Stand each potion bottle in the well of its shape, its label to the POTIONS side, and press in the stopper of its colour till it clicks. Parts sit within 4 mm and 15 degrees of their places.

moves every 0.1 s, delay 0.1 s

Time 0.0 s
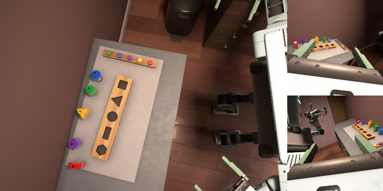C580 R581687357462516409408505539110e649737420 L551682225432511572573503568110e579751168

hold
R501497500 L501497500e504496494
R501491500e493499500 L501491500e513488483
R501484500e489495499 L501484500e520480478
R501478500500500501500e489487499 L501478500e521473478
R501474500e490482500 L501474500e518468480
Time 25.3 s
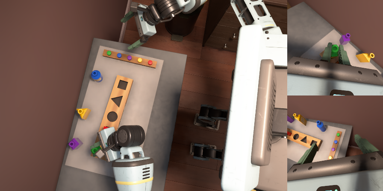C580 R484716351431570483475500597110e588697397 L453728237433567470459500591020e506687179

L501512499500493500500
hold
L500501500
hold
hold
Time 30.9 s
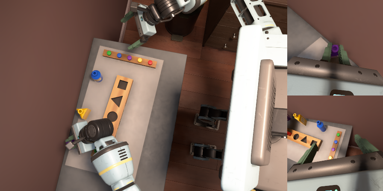C580 R484716352431570483475500597110e588697397 L426734244429567479472500596020e505689188

L509482513501518500500
L511485515500518500500
L512487516500519500500
L512489517500519499500
L513491518500518499500e502493490
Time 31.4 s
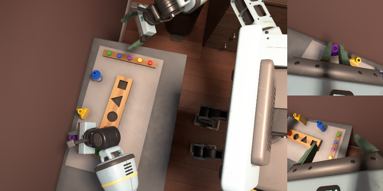C580 R484716352431570483475500597110e588697397 L431725252426567505507500600020e506685179

L514492519500518500500e502493491
L514493519500519500500
L514495519501519500500
L514496519501518500500
L515497519500518500500
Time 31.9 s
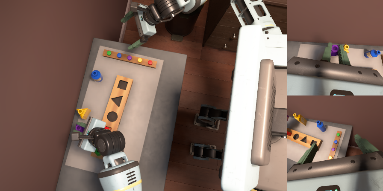C580 R484716352431570483475500597110e588697397 L439721262432567530541500591020e507684174

L515497519500519500500
L515498519500519500500
L515499519500518500500
L515500520500518500500e500499501
L515500520500519499500e499500504
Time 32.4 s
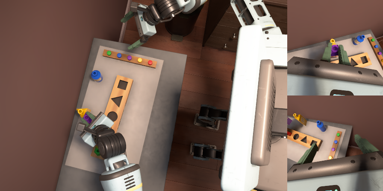C580 R484716352431570483475500597110e588697397 L447721272446567551569500572020e507684174

L514500519500519499500e499503504
L515501519501519500500e498503507
L515502519501519500500e498505508
L515502519500519500500e498509509
L516503519500518500500
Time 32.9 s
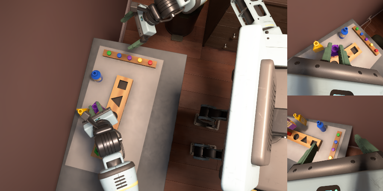C580 R484716352431570483475500597110e588697397 L455721283468567567590499543020e506687178

L515502519500518501500
L515502519500519501500
L515504518500519500500
L515504518500519500500
L515505518500519500500
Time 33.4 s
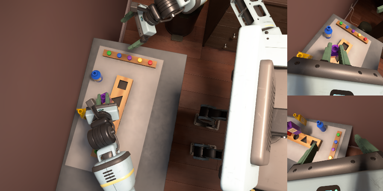C580 R484716352431570483475500597110e588697397 L463723293493567574599500510020e505693187

L515505518500519500500
L515506518501518500500
L515506518501518500500
L514507517500519501500
L514508517500519501500
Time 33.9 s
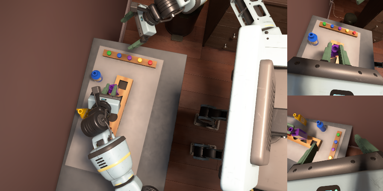C580 R484716352431570483475500597110e588697397 L471726303519566572597500475020e505698203

L513509516500518500500
L511510514500516500500
L508510511500513500500
L505509506500510501500
L503507503500507501500
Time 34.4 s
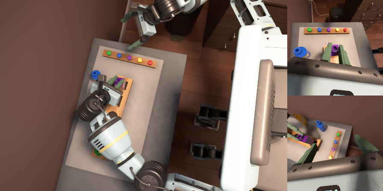C580 R484716352431570483475500597110e588697397 L477732311539566564585500448020e510698221

hold
L500501500500501500500
hold
hold
L501502501
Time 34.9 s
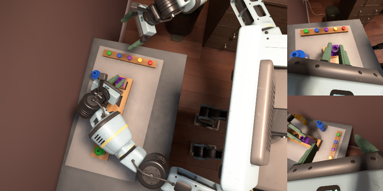C580 R484716352431570483475500597110e588697397 L477733311542567562583501444020e510698224

L501505501
L501508500
L500509500
L500510500
L500510500
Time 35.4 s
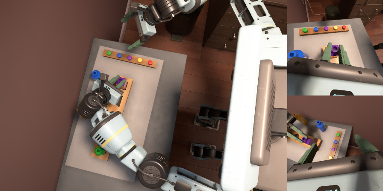C580 R484716352431570483475500597110e588697397 L478737311542567562583501444020e511700224

L500509500
L500506500
hold
hold
hold
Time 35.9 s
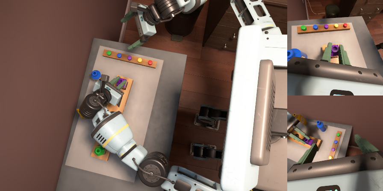C580 R484716352431570483475500597110e588697397 L478740311541567562583501444020e511702225

L500500500500499500522
hold
hold
hold
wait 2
L500497500
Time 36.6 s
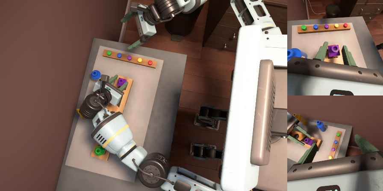C580 R484716352431570483475500597110e588697397 L478740311541567562583501445042e511702224

L500491500
L497487501500497500500
L492489503500492499500
L485493504500487500500
L481495506500484500500
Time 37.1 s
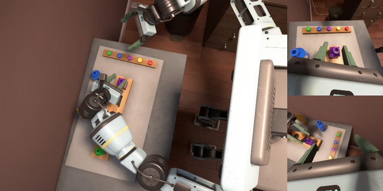C580 R484716352431570483475500597110e588697397 L474736312534567566589500454042e510700221

L479497507500483500500
L478499508500483500500
L477500508500482500500
L477500508500482500500
L478501507500482500500
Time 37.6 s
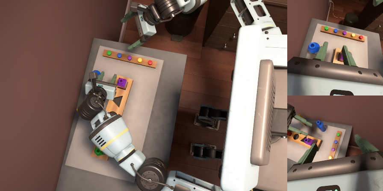C580 R484716352431570483475500597110e588697397 L462735316512567574599500485042e509699220

L478502507500482500500
L478503507500483501500
L478504507500483501500
L480505507500483500500
L483506506500485500500
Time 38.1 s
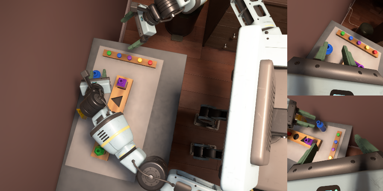C580 R484716352431570483475500597110e588697397 L451737320487567573598499517042e510698223

L487506504500488501500
L492506502500492501500
L497504501500495500500
hold
L499501500
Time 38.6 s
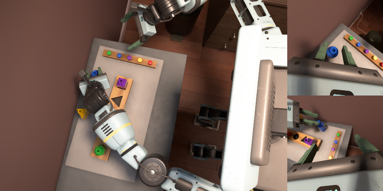C580 R484716352431570483475500597110e588697397 L447739321477566571595500531042e511698224

hold
hold
L500508500
L500515499500500500489
L500514500
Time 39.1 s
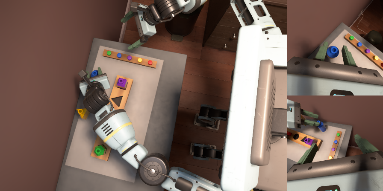C580 R484716352431570483475500597110e588697397 L447742321477567571595500531038e511700225

L500507500
L500503500
hold
L500500500
L500500500500500500469
